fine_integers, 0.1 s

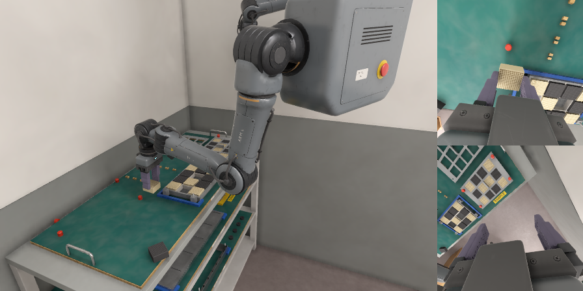R 560 -173 399, 0 0 -100, 0 -100 0, 94. L 447 397 95, 7 3 -100, 50 -87 1, 46. Base. Camera -454 726 656, 74 -53 -41, -59 -81 -3
55952,-17317,39911,31414,5,-13,9400,44672,39727,9513,-30187,-8075,-1180,4630,0,0,0

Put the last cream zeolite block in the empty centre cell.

55985,-17295,39907,31420,5,-4,9400,45203,34369,9507,-30308,-8084,-1216,4037,-2,-4,-4
